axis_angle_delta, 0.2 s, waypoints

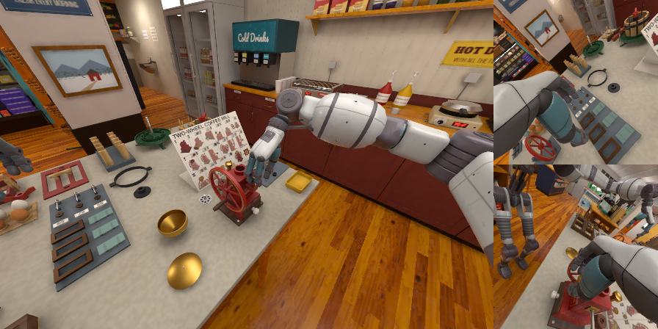R 597 -210 225, -5 10 -99, -42 90 11, 32, tips 22 33 154, 34 83 155, 10 86 155. L 662 423 339, 0 0 -100, -98 -18 0, 83, tips 22 -6 153, 34 -109 155, 9 -109 154. Base. Head -18 37. Camera 208 -29 602, 76 -25 -60, -31 -95 0

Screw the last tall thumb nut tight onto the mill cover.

right position: 3.1 1.8 -0.2; rotation: -0.71 0.68 -0.16 0.3; gripper: 3.0; thumb: -0.1 0.0 0.0; index: 0.0 -0.1 0.0; middle: -0.1 -0.3 -0.1
left position: 0.4 0.1 -0.3; rotation: -0.23 0.97 -0.04 0.2; thumb: 0.0 0.0 0.0; index: 0.0 -0.1 0.0; middle: 0.0 -0.1 0.0
base: 0.0 0.0 0.1
